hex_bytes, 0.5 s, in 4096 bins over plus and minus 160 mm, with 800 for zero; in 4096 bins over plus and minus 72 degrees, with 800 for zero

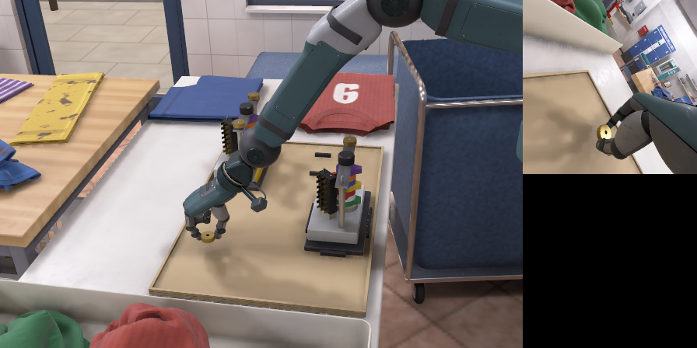R -146 762 1044, -1 98 21, -100 0 -4, 10, tips 15 29 124, 15 64 126, 6 44 67. Base. Camera 805, -3 52 86, 100 5 0

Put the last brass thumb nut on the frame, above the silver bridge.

7882AB49B812802844FFF80D81A7F58017FA7FF80180E7ED800800800
